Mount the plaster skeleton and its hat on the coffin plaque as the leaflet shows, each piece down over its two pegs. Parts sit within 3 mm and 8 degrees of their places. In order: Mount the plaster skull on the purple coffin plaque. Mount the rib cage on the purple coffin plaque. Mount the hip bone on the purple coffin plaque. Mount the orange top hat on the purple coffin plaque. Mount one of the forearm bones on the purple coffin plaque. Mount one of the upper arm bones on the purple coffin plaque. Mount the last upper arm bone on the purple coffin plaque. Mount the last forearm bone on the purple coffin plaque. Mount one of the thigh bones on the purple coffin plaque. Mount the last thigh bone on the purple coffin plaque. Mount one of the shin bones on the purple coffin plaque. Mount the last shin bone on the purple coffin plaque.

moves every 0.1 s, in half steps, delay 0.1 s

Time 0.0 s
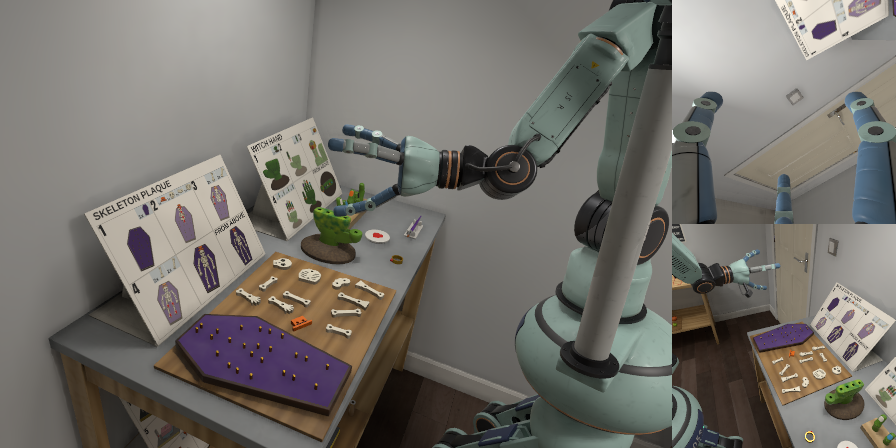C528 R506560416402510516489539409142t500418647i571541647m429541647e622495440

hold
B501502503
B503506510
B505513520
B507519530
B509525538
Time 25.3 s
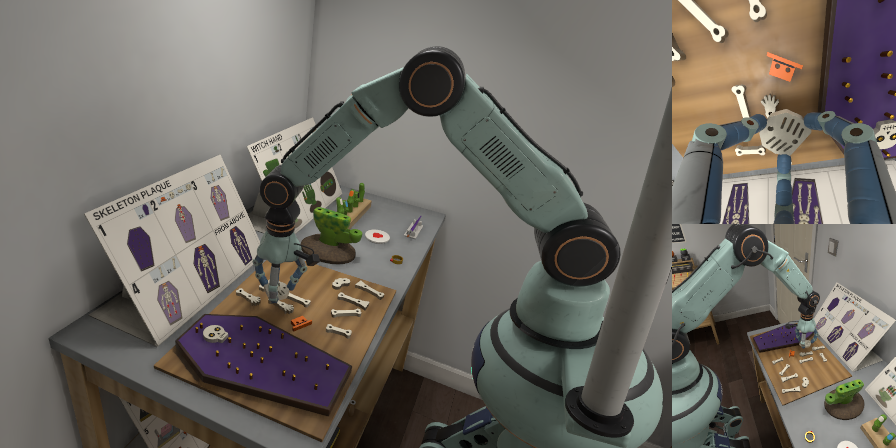C528 R478652450500600501407501462052t500469647i529517646m467519646e539529435

R449508388499574501500
R457512403499564501500m514494496
R464512422499552501500
R476512452499532501500
R488510478497516500500
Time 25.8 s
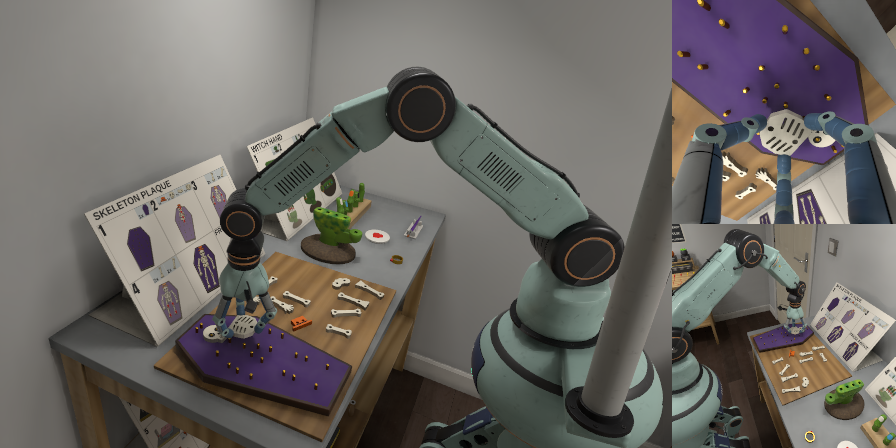C528 R465654421500600501403500525052t500470646i529518646m467519647e532536421

R496506493
R499504499
R500502500
hold
hold
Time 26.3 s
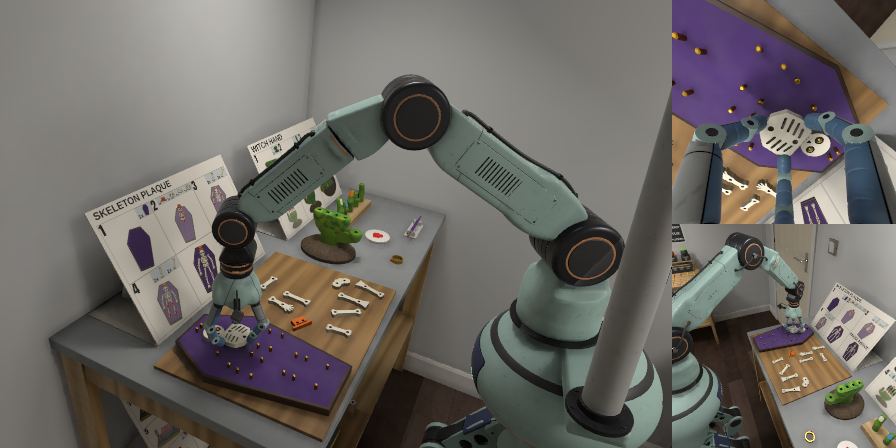C528 R464656418500600500405500531052t500470646i529518647m467519647e531539420

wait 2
R500504500501500501500
R500508500
R500508500
R500508500
R500508500
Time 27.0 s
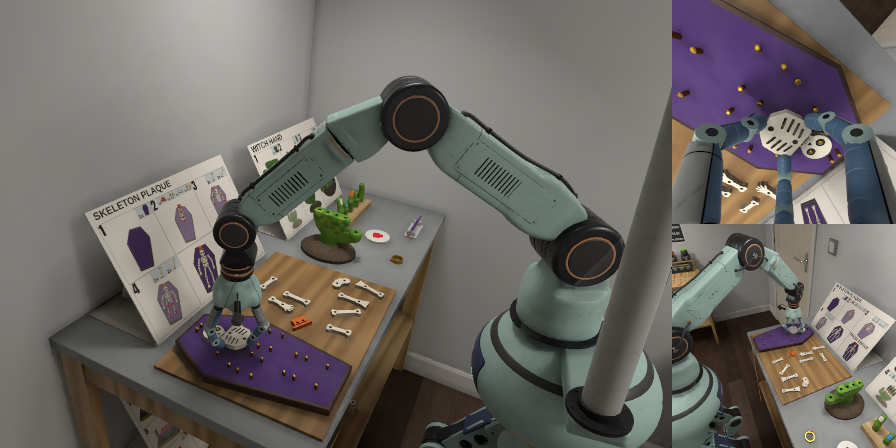C528 R464657418500600500405500531052t500470646i529518647m467519647e530539420

R500508500
R500506500
R500506500
R501506501
R501508501
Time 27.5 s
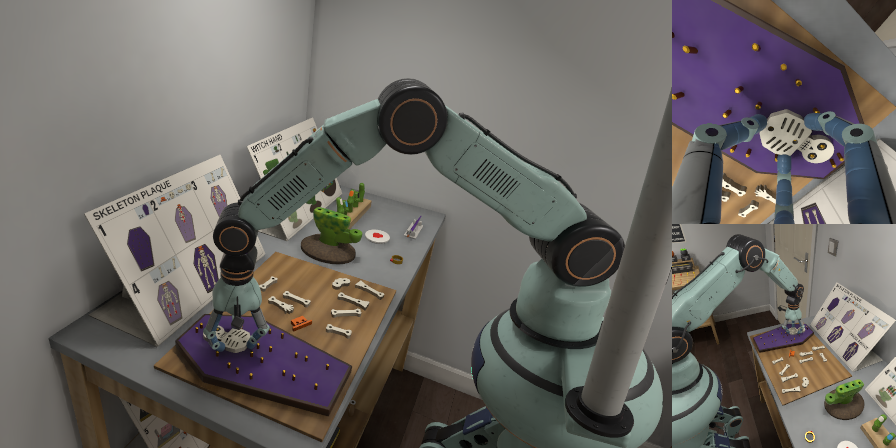C528 R464659418500600500405500531052t500470646i529518647m467519647e530540420

R500508500
R500506500
R500506500m514495496
R500500500
hold
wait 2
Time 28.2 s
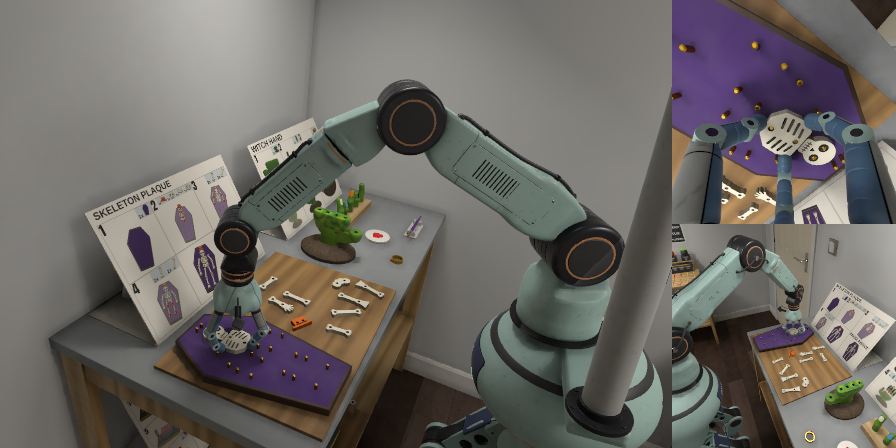C528 R464660418499600500405499531052t500470646i529518646m467520647e529541420

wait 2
Rt500508497i487495496
R499500501t500504499i494497499m507497499
Rt500499500i501500500m499500500
R497500503t500498500i502501500m498501500
R499500504t500496500i504502500m496502500
R499500504t500492500i506504500m495503500
Rt500492500i506504500m498501500
Rt500495500i505504500m501499500
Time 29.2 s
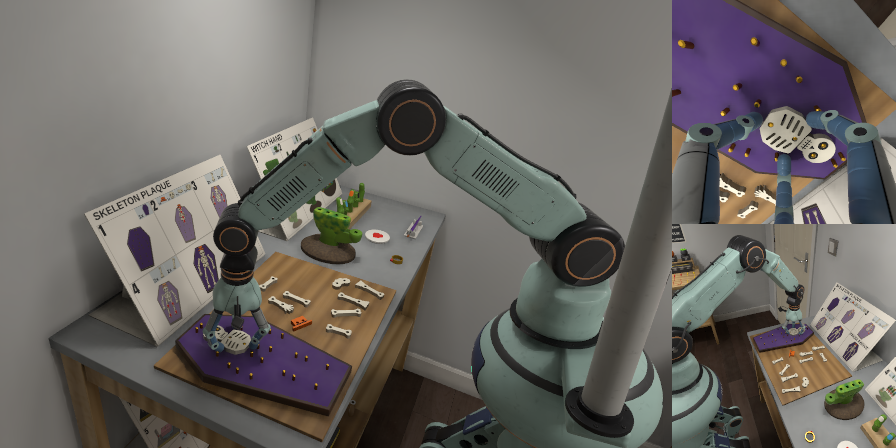C528 R463660419500600500405499531063t500462647i533519646m463522647e529541421

Ri506504500
Rt500497500
R501492499t500497500i505502501
R501484499501500501500i505501501
R504472504500504506500
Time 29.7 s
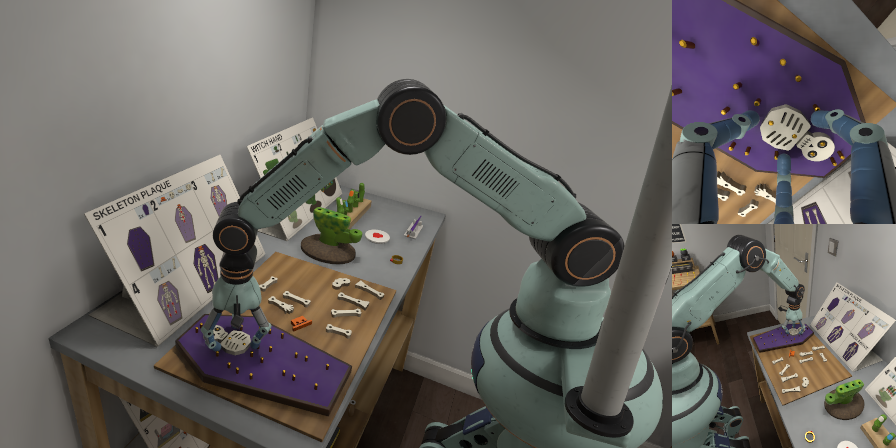C528 R463659419499600500405499531068t500459646i537523646m464521647e530540421

R513464515500510511500t500498500i503500500m498501500
R531458537500526520500i499499500
R548458560498542526500
R564464581496556524500i498499500
R574474596495564520500
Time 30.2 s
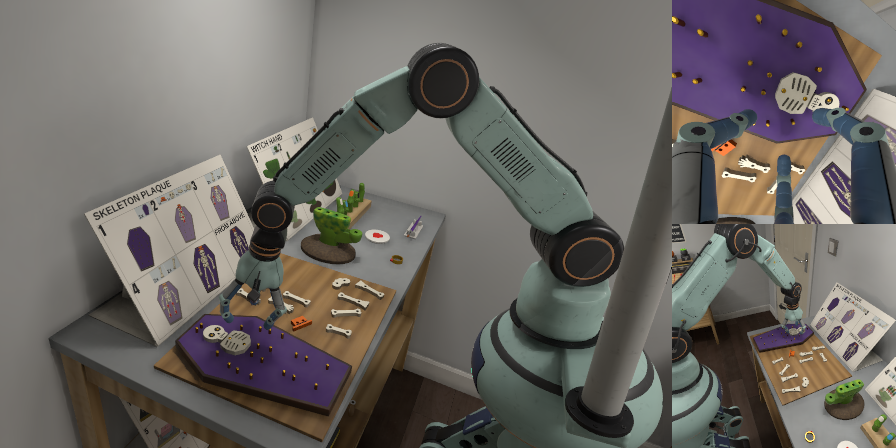C528 R471649429483599502417485554071t500457646i538522647m463521647e540526424

R577486601492568514500
R577496601490570507500
R577502604492572503500
R576508603490570502500
R577518604489570497500
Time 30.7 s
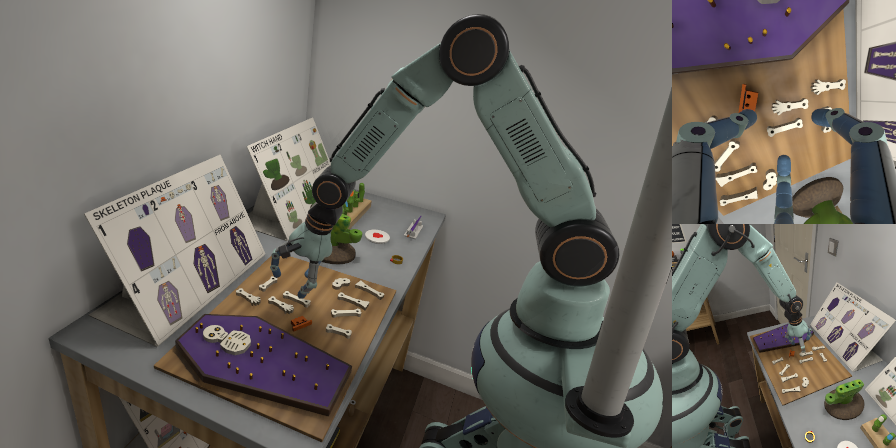C528 R492647458476597508470485594070t500457646i538522647m463522647e553515436

R577526604487570493500
R573534600487566488500
R566540590485562481500
R548542568485546478500
R531538546488530480500
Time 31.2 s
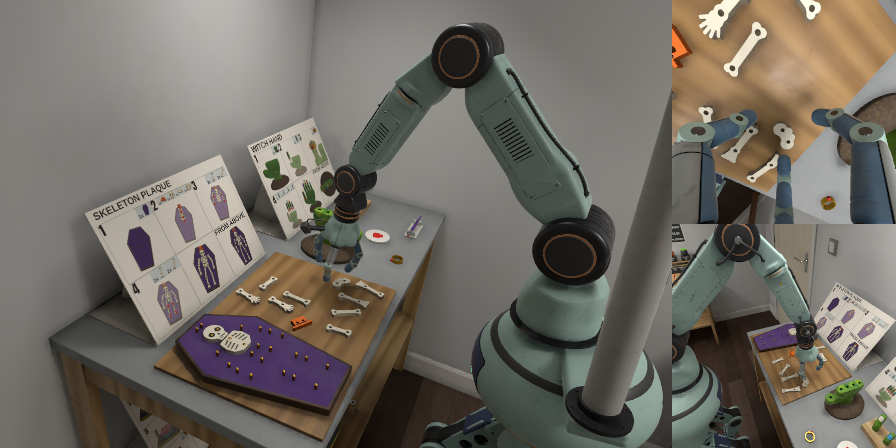C528 R512655484491600505530498595070t500457646i538522647m463522647e556519451

R515526522493514487500
R504514507497504494500
R501506501
R500502500500500500500
hold
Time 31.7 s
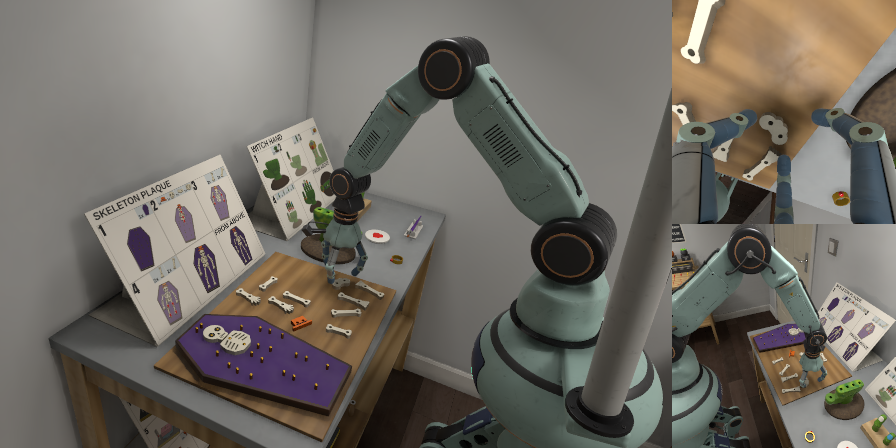C528 R516660488499600500540500592070t500457646i538522647m463522647e553526458

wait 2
R500504500
R499508501
R500508503
R501508501
R501508501
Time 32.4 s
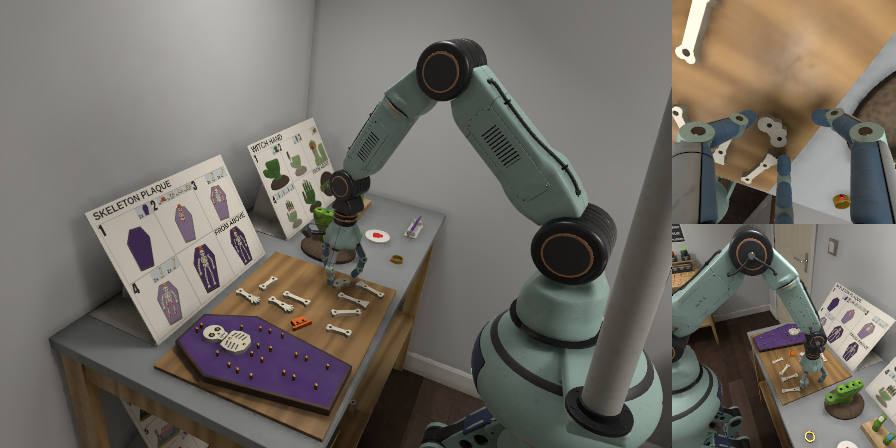C528 R515662489499600500540500592070t500457646i538522647m463522647e552527458

R501508501500500497500
R500510500
R500512500500500500500
R500510500
R501510499
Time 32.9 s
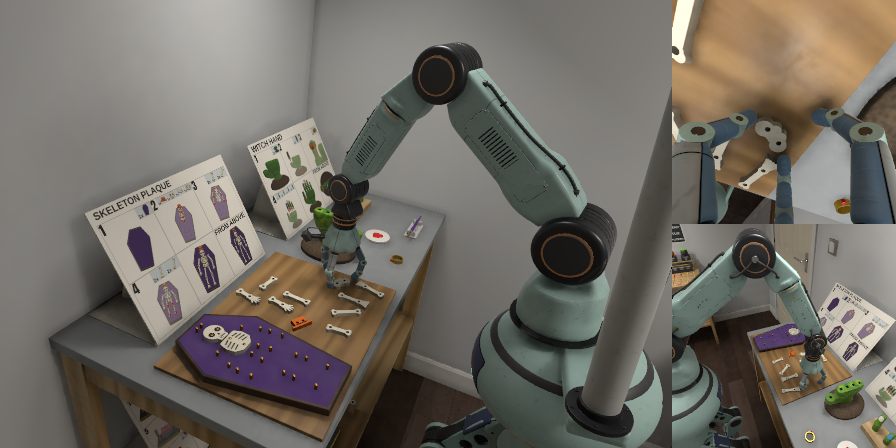C528 R516665489500600500540500592070t500457646i538522647m463522647e551529459

R500508500
R500506500
hold
R500502500
hold
Rt500510500i491495500m509495500
Rt500503500i495497499m505497499
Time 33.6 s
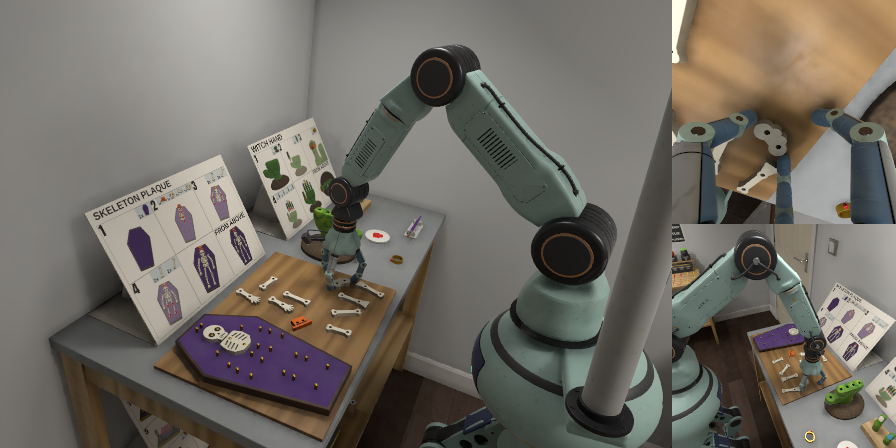C528 R516666489500600500540500592070t500457646i537522647m463522647e550530460

Rt500506499i491495498m509495498
Rt500505499i493496498m508495498
Rt500507499i493496499
Rt500507499m506494499
Rm505493499
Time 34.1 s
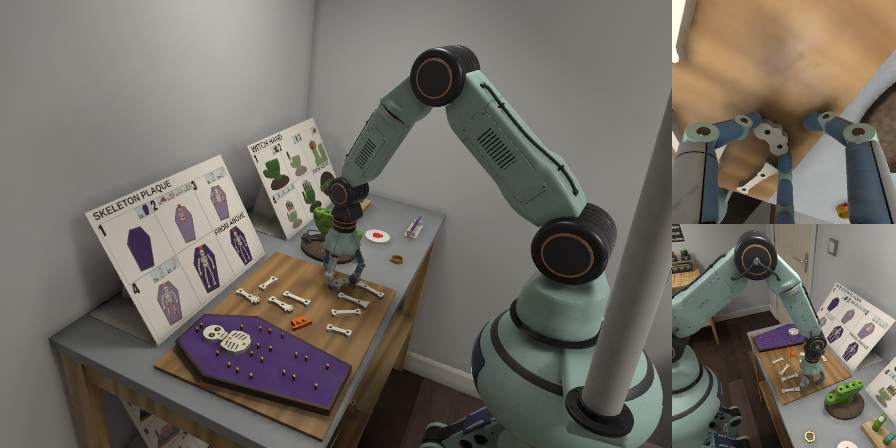C528 R516666489500600500540500592054t500463646i528516645m470520646e550530460

Ri498499500
Rm505492499
R500496500
R500488500
R499478499500498500500
R497468494500492500500
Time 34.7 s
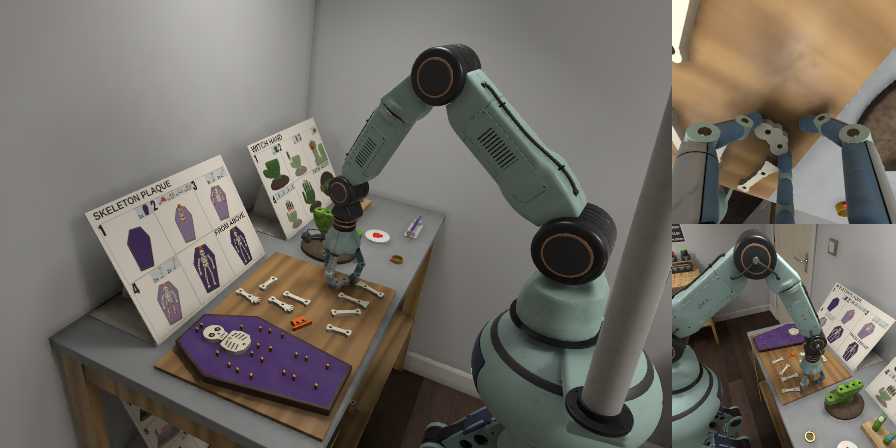C528 R516665489500600500540500592052t500463646i524514645m469520647e551529459

R494460483500478500500
R485458469500458500500m505491498
R476462455500438500500
R470470444499424499500
R466480437499414499500
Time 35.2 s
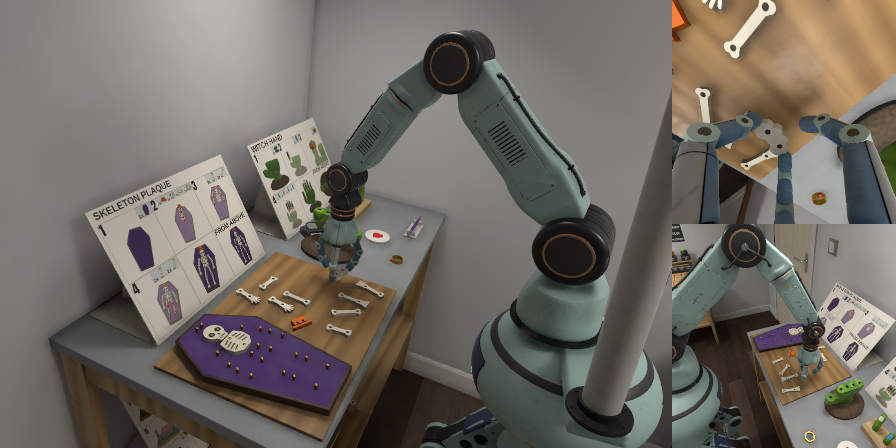C528 R512655482500600501509499600052t500463646i524514645m469519647e554522453

R466490437499412499500
R467498436499410501500
R467500436499410501500
R467500436499412499500
R466500434499412499500
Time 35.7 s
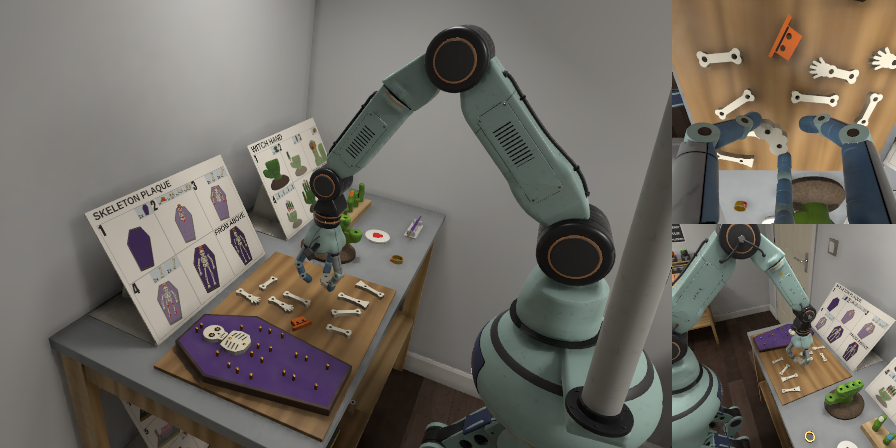C528 R503652465500600501431499572052t500463646i524514645m469519647e551520443

R466502437499412501500
R466502437499410501500
R466500437497412500500
R466500434499410499500
R467500436500412500500
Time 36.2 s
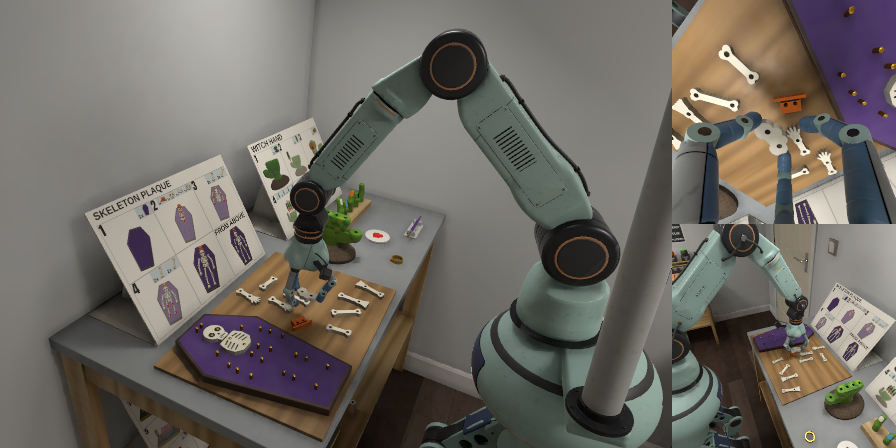C528 R494652447500600500400500495052t500463646i524514645m469519647e546521435

R466500434499410501500
R466500434499410501500
R467500436499412501500m504491498
R467504436500412500500
R466508437500412500500
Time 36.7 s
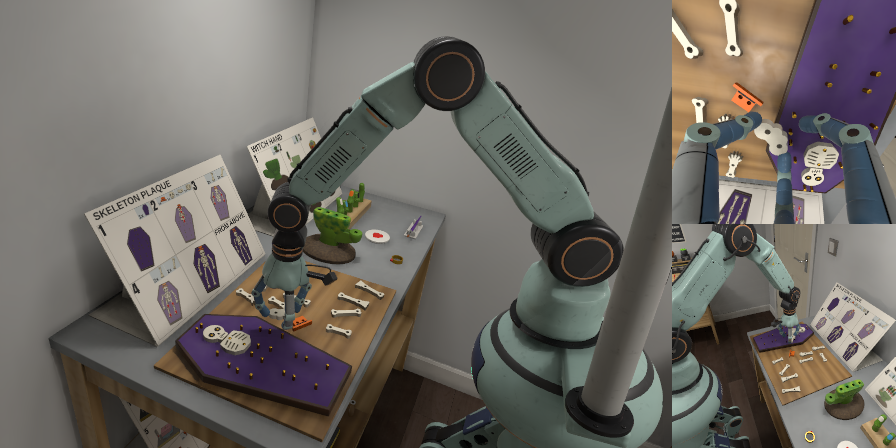C528 R484652429500600500438500421052t500463646i524514645m468519647e542524426

R469508443499420499500
R475510451497432500500
R482512466499452501500
R491512480500472500500
R496508493500490500500m507493498
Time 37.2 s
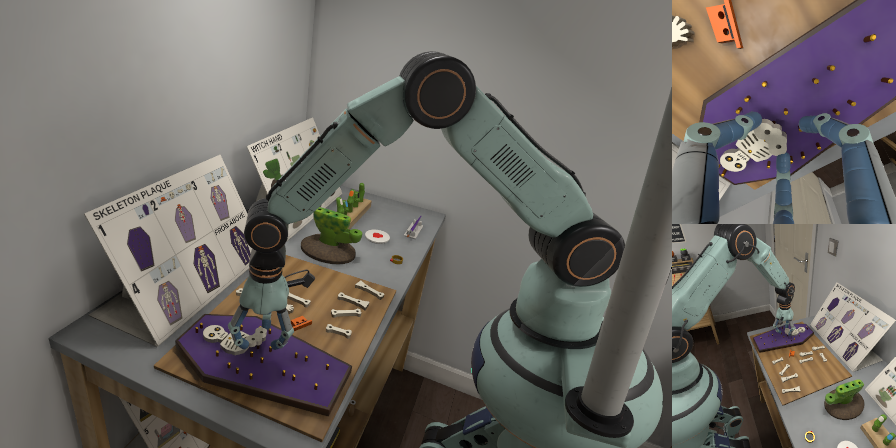C528 R477655414500600500503500400052t500463646i524514645m467518647e537530419

R499506499
R500504500499500501500
hold
hold
hold
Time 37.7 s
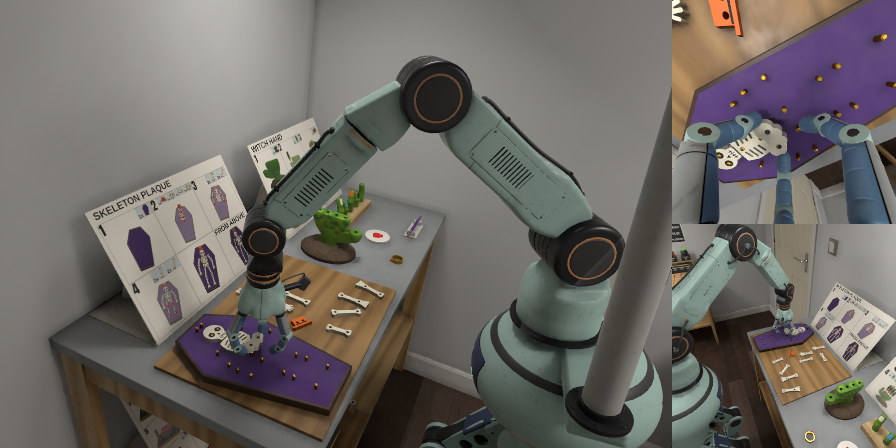C528 R476656413500600500507500400052t500463646i524514645m468518647e536531418

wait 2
R501502501501496501500
R503506500501490501500
R503508500500490500500
R500510500
R500508500
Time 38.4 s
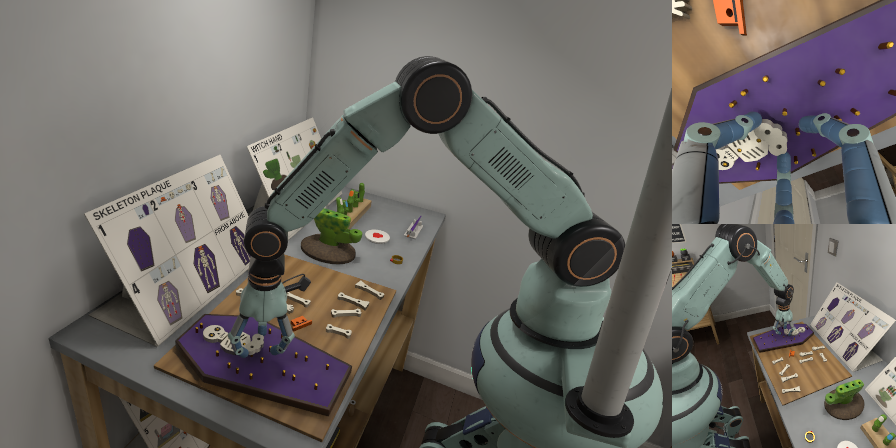C528 R477658413499600500513500401052t500463646i524514645m468518647e536531418

R500506500
R500506500
R500506500
R500508500
R500508500
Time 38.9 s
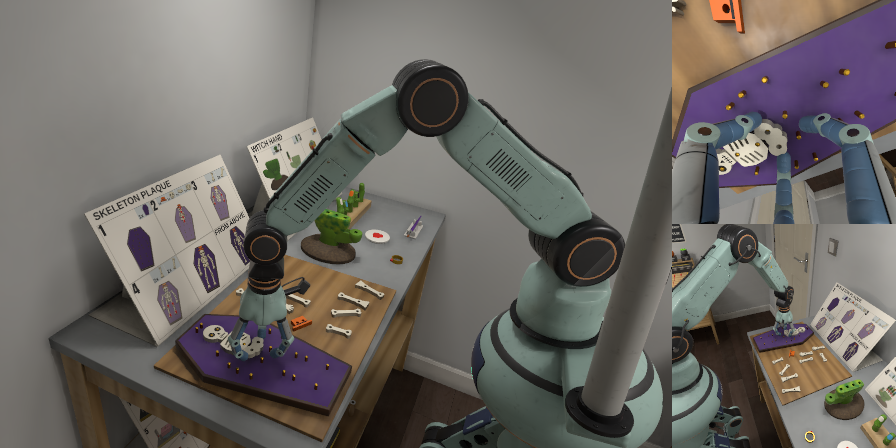C528 R477660413499600500513500401052t500463646i524514645m468518647e535532418

R500508500
R500506500
hold
R500502500
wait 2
R500500500t500503499m503496499
Rt500501500m500500501
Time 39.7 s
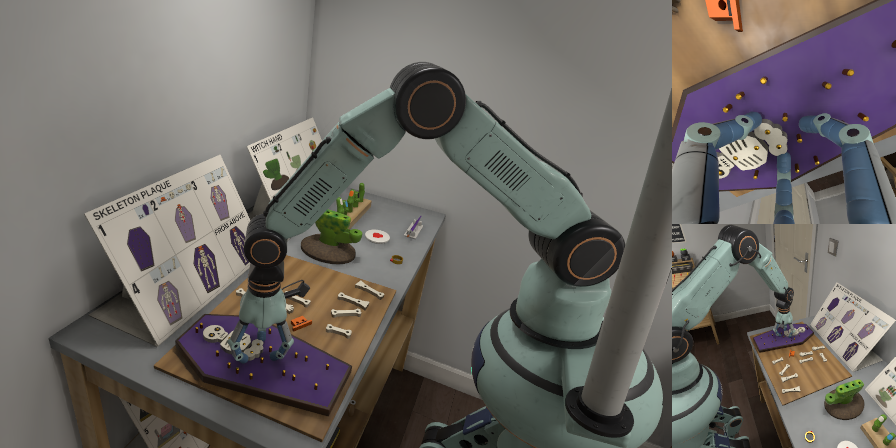C528 R477661413499600500513500401052t500463646i524514645m468518647e534533418

R500498500t500498500i502501500m498501500
Rt500496500i504502500m496502500
R500500500t500496500i504503500
Ri504503501
Rt500499500i507504501
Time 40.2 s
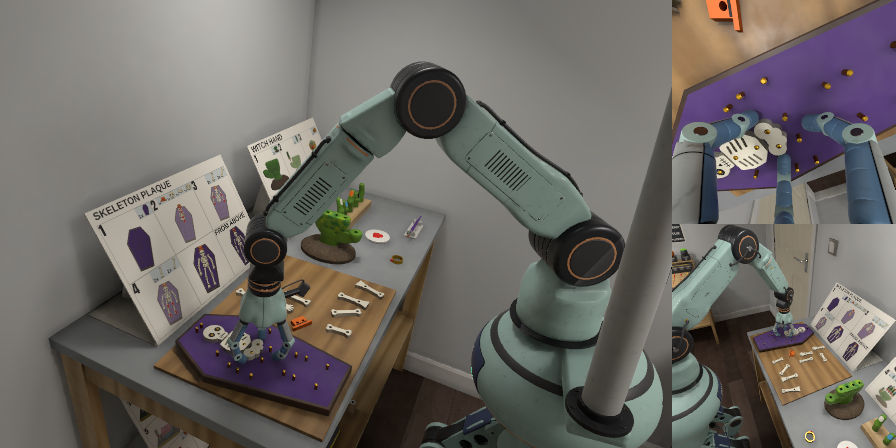C528 R477661413499600500513500401061t500459647i528516645m464521647e534533418

Ri507503501
R500498500t500501500i505503501
R500492500i503502501
R501484501501500501500
R504472504500502508500
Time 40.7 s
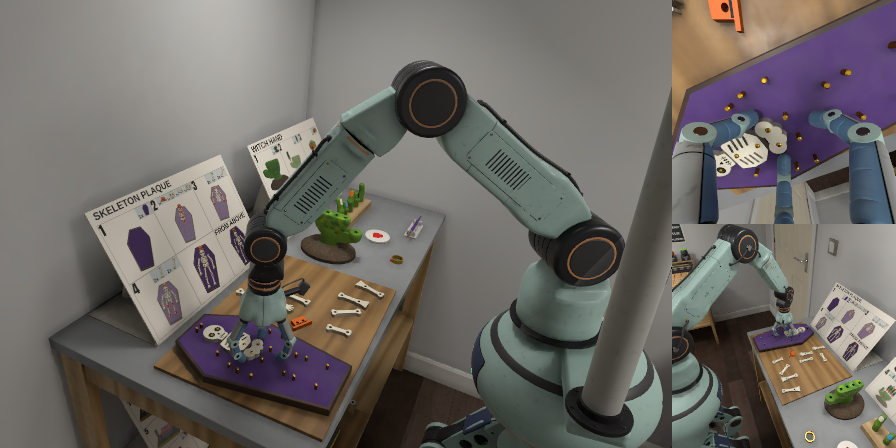C528 R477660414499600500513500401066t500459647i535520646m464521647e534532418

R509462511499506516500t500505500i496497500m505497500
R523460531499516524500
R537462551499526530500t500505500i496497500m505497500
R550474567498534526500t500505500i495497500m505497500
R556492578496540516500t500502499i497499499m503498499
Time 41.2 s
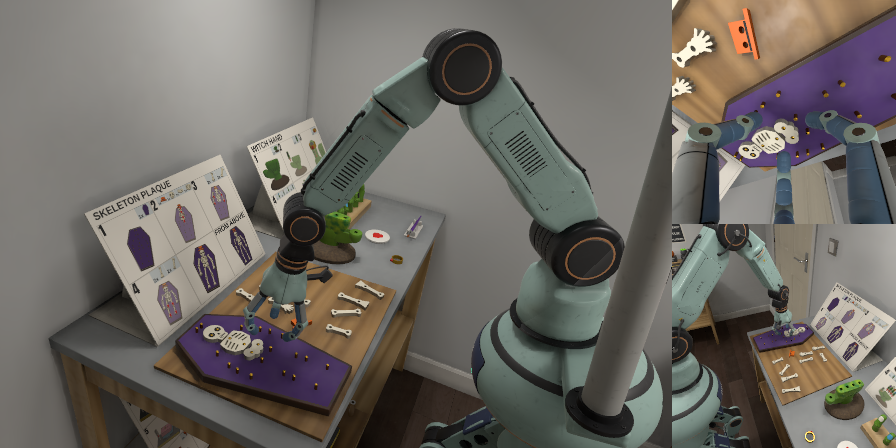C528 R483650422479598501498501400056t500464647i531518647m469518647e545520421

R553510581496542496500t500505499i493496498m507496498
R547524575492538476500t500502500i498499500m503499500
R534528557492530468500t500504499i495497499m505497499
R521526536495520470500t500501500i499500500m501499500
R512518517497508480500t500499501i502501501m498501501
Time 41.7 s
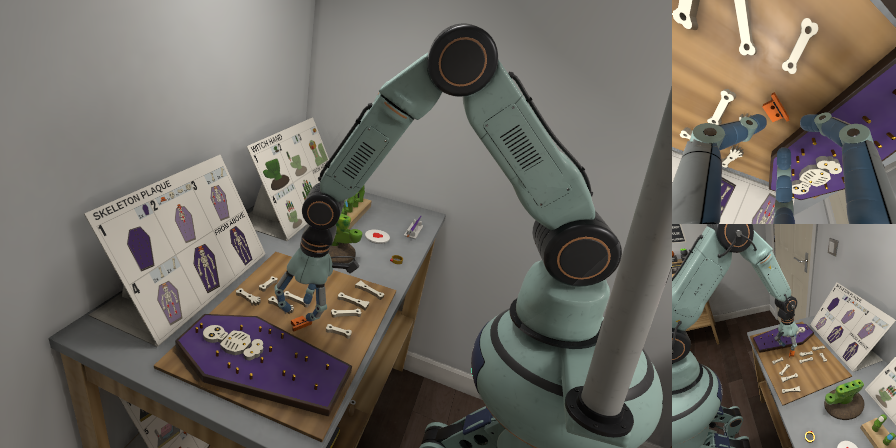C528 R495654441493600501464498407043t500470646i525514646m475514646e548519431

R503512506498502490500m497502501
R500506500
R500502500501500499500
R500500500
hold
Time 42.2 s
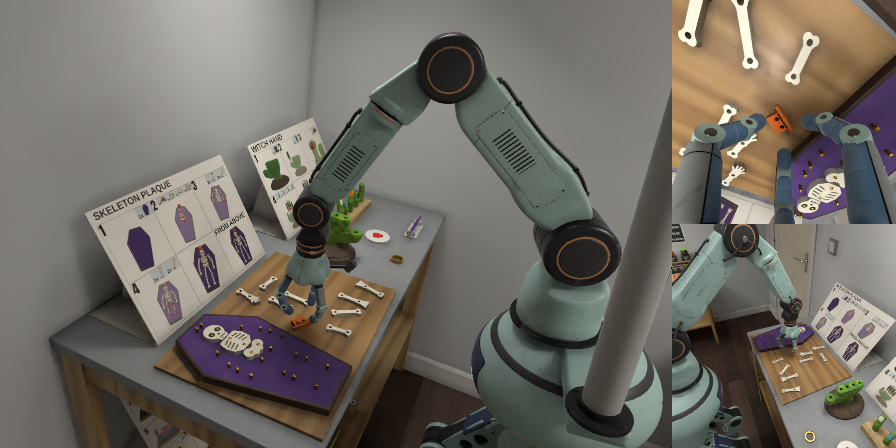C528 R496657442500600501462500407048t500468647i527516647m473516647e545522433

hold
R499502499
R497504497499502499500
R497506497
R500510500
R500512500
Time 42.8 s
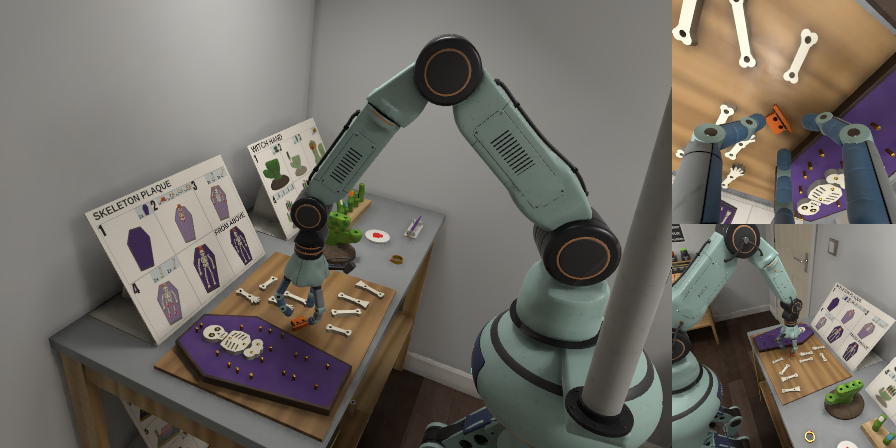C528 R496658442500600500461500408048t500468647i527516647m473516647e544523433

R500510500
R500510500
R500512500
R500512500
R500510500
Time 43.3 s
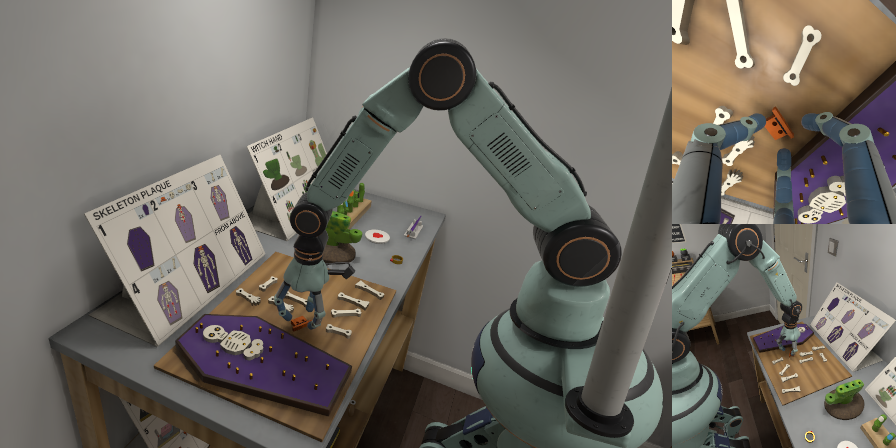C528 R496661442501600500461500408048t500468647i527516647m473516647e542525433

R500510500
R500512500
R500512500
R500512500
R500510500
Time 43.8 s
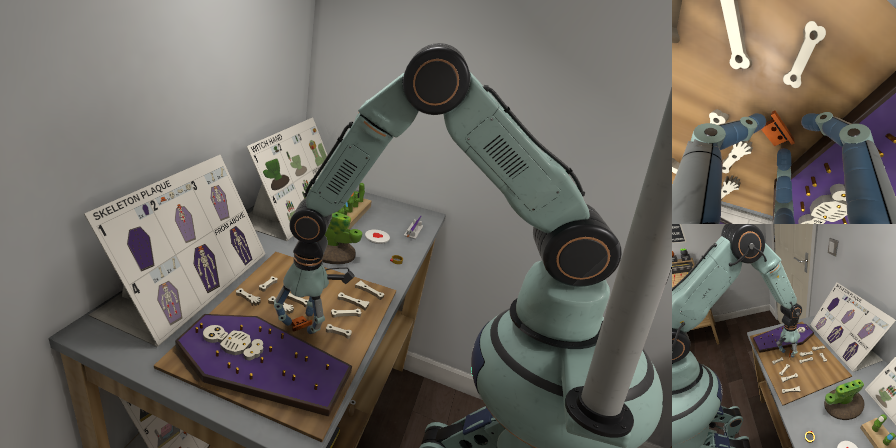C528 R496664442501600500461500408048t500468647i527516647m473516647e540527434

R500510500
R500508500
hold
R500502500
Rt500507500i495497500m505497500
Rt500502499i498499499m502499499
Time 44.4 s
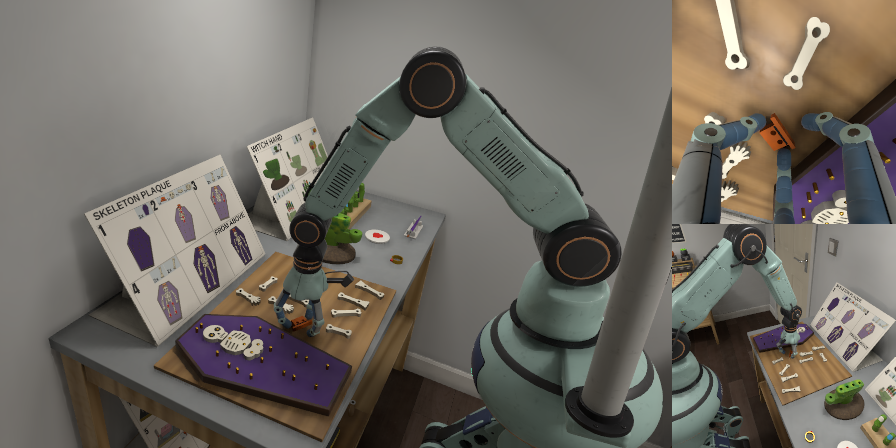C528 R496666442500600500461500408048t500468647i527516647m473516647e539529434

Rt500506498i493496498m507496498
Rt500506498i492495497m509495497
hold
hold
Rt500505499i497499500m504495499
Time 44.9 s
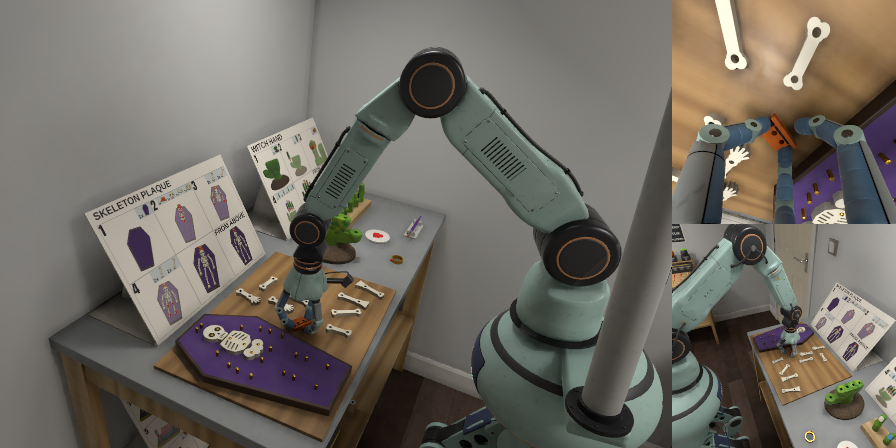C528 R496666442500600500461500408032t500474646i519511644m479514645e539529434

Ri498499500m504494499
hold
Rt500506499i499499500m505493498
hold
hold
R500500500499492501500
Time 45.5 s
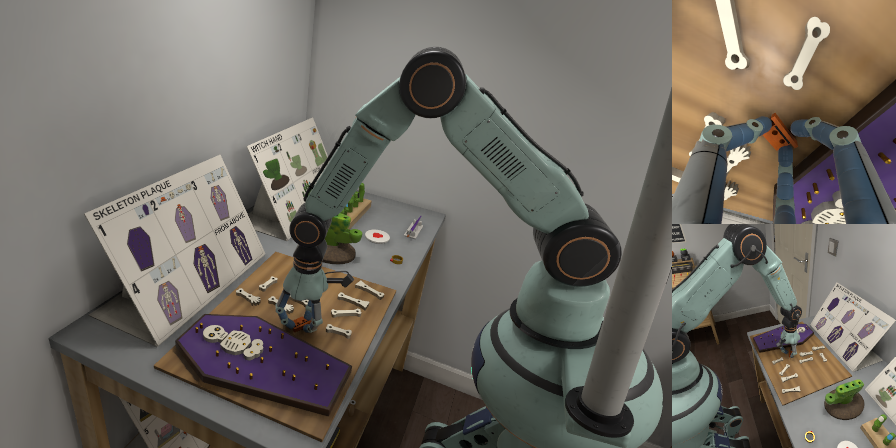C528 R496666442500600500461500408029t500475647i515509644m480514646e539529434

R501498501499480501500
R501498501500466500500t500505498m504492498
R501500501500456500500
R501502501500452500500
R501500501500452500500
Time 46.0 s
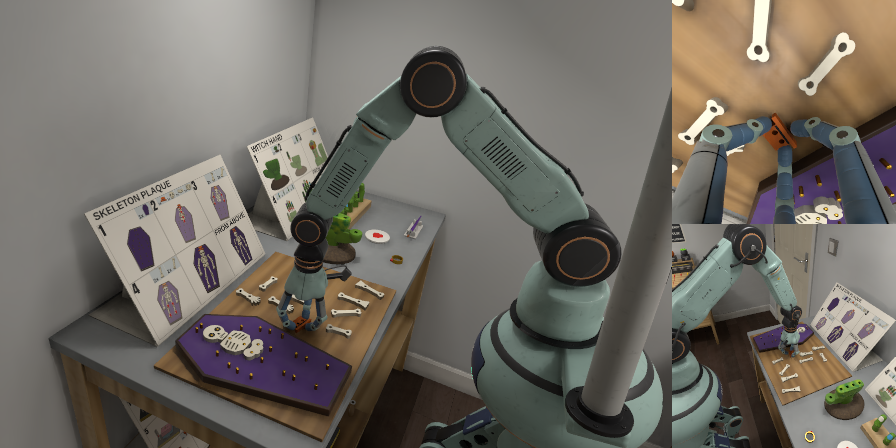C528 R496666442500600500489500401029t500475647i515509644m479514646e540529434

R500500500500460500500
R500500500500474500500t500504499m504494498
R500500500500486500500t500501499m501498499
Rt500499500i501501500m499501500
Rt500497500i503502500m497502500
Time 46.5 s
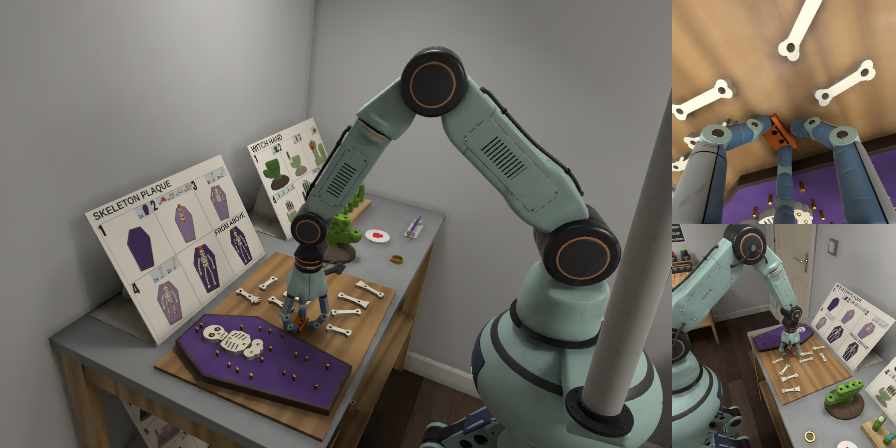C528 R496666442500600500516500401030t500474647i515509644m478514647e540529434

Rt500495500i505503500m496502500
Rt500494500i509505502m494502500
Rt500496500i508505502m496501500
Ri507504502
hold
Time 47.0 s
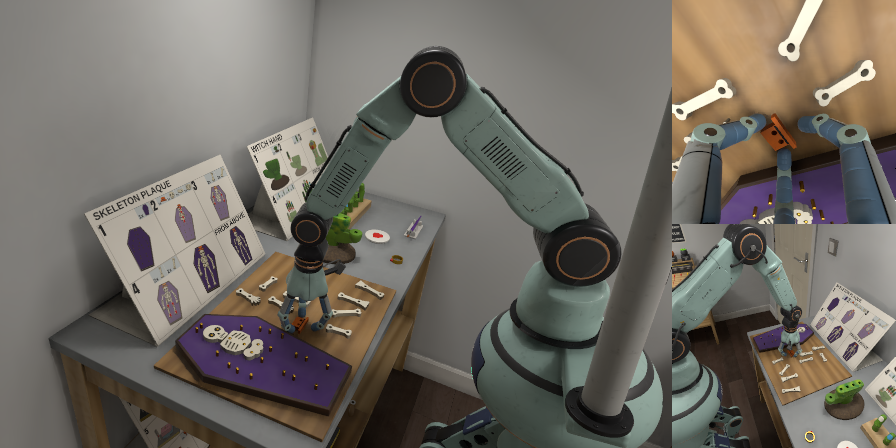C528 R496666442500600500516500401046t500468647i524514646m472516647e540529434

hold
R500494500
R500486500500504500500
R499478501500514500500
R496470502500526500500
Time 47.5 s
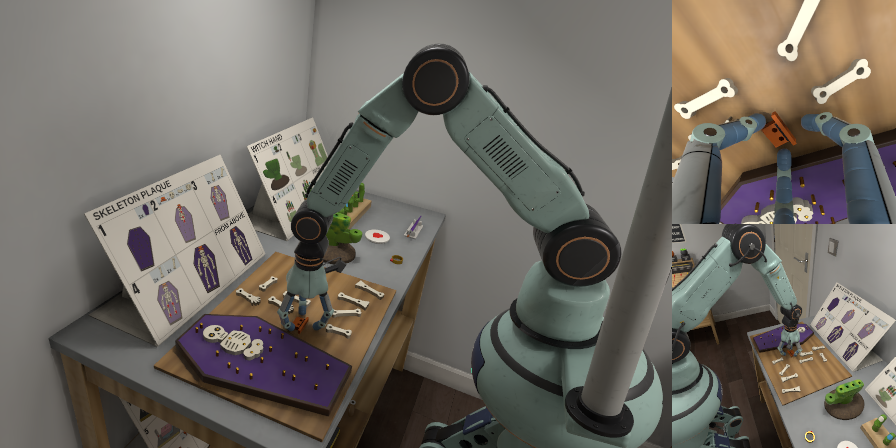C528 R496664442500600500513500401048t500468647i527515646m472516647e540528434

R492468503500542500500
R487468505500558500500
R483474506500572500500
R483484506500574500500
R485494505500572500500
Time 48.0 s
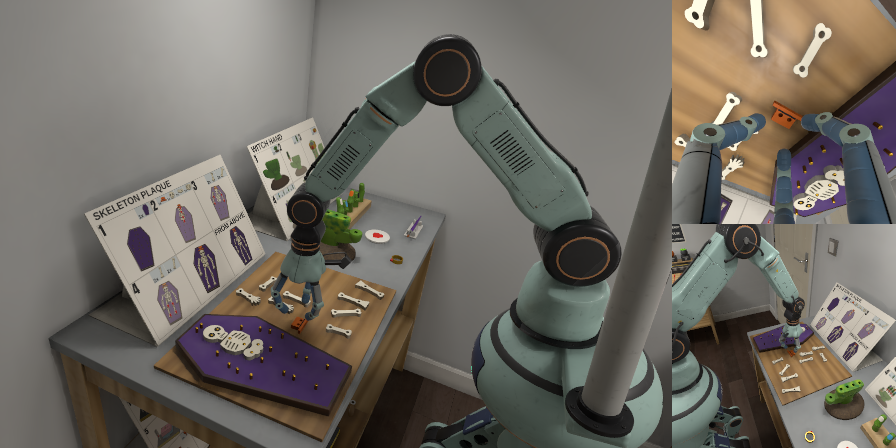C528 R493656443500600500462500407048t500468647i527515646m472516647e544524434

R486502506500566500500
R489506503500550500500
R493506502500532500500
R496504502500516500500
R499502501
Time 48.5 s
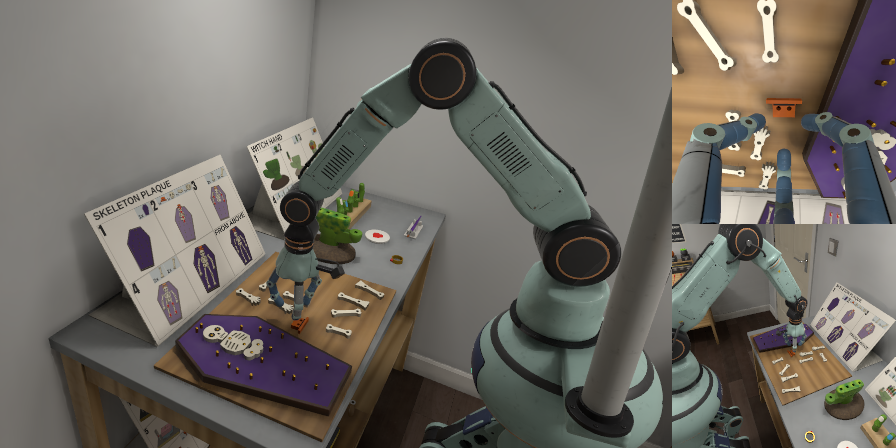C528 R490656444500600500424500435048t500468647i527515646m472516647e542525434

hold
R500500500500500500500
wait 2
R500504500
R500508500
R500508500
R500510500
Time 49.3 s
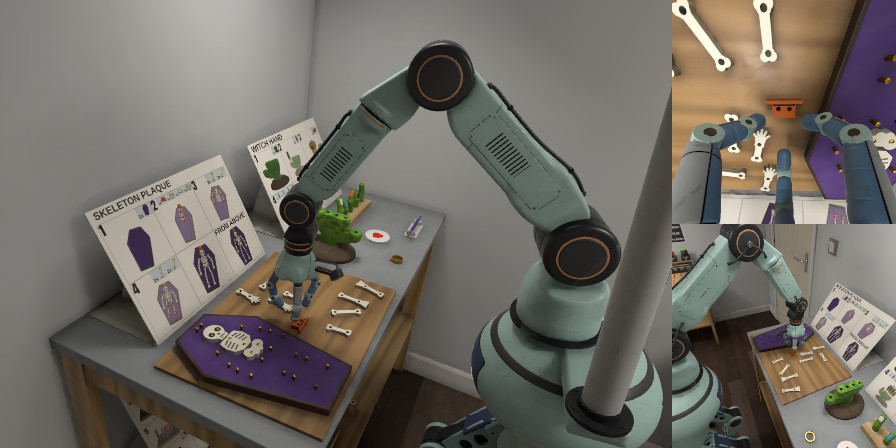C528 R490658444500600500423500436048t500468647i527515646m472516647e542526434

R500510500
R500510500
R501510499
R501510499
R500510500
